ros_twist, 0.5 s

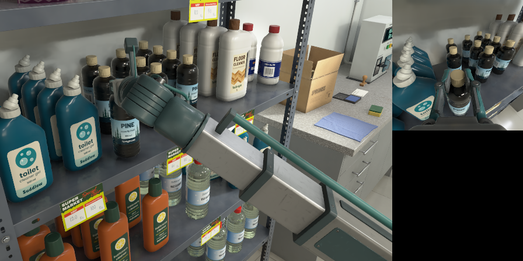R 749 199 1462, 88 -42 -22, -43 -90 0, 29. Base. Camera 107 663 1756, 59 -66 -46, -74 -68 3

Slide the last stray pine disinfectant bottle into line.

twist: {linear: {x: 0.057, y: -0.038, z: 0.006}, angular: {x: 0.00, y: 0.02, z: 0.35}}
gripper: {position: 0.000}
cmd_vel: {linear: {x: 0.000, y: 0.000}, angular: {z: 0.000}}
